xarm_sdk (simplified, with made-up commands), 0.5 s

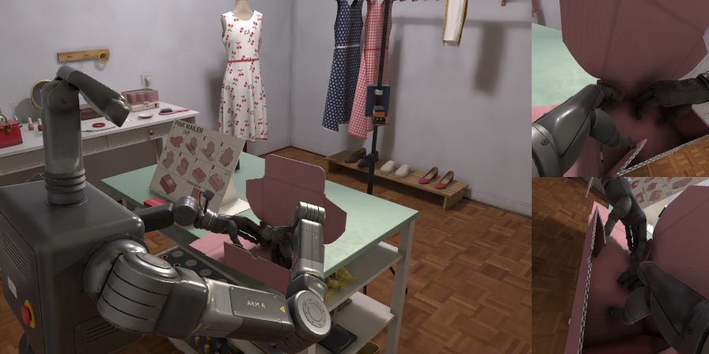R 557 -14 818, 0 -1 -100, 30 95 -1, 48, tips 15 16 124, 21 80 126, 4 77 125, -13 78 121, -27 80 110. L 541 87 847, 11 -81 -57, -99 -13 0, 82, tips 15 1 125, 21 -97 126, 4 -96 126, -13 -99 122, -28 -99 105. Base. Camera -204 -765 1516, 63 68 -37, 73 -68 0
right.set_servo_cartesian([556.9, -14.4, 818.0, -179.7, 0.2, 162.5])
right.set_gripper_position(427)
right.move_thumb(14.9, 15.6, 124.3)
right.move_index(21.0, 80.3, 125.9)
right.move_middle(4.0, 77.4, 125.5)
right.move_ring(-12.6, 78.1, 121.4)
right.move_little(-27.2, 80.3, 109.6)
left.set_servo_cartesian([541.2, 87.3, 846.7, -179.8, -54.9, -82.7])
left.set_gripper_position(730)
left.move_thumb(15.2, 0.7, 124.9)
left.move_index(21.1, -97.3, 125.7)
left.move_middle(4.0, -96.2, 126.0)
left.move_ring(-12.6, -99.5, 121.8)
left.move_little(-27.6, -99.3, 105.0)
base.move(0.0, 0.0, 0.0)

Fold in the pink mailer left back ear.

right.set_servo_cartesian([554.7, -17.8, 802.4, -177.1, 0.0, 162.5])
right.set_gripper_position(430)
right.move_index(21.0, 78.6, 125.6)
right.move_middle(4.1, 78.2, 126.3)
right.move_ring(-12.5, 77.6, 121.3)
right.move_little(-27.1, 80.3, 109.6)
left.set_servo_cartesian([536.0, 135.7, 848.1, -179.9, -54.9, -82.6])
left.set_gripper_position(827)
left.move_thumb(15.2, 7.8, 124.1)
left.move_index(21.1, -100.6, 125.2)
left.move_middle(4.0, -100.8, 124.8)
left.move_ring(-12.6, -101.6, 121.8)
left.move_little(-27.7, -100.6, 103.9)
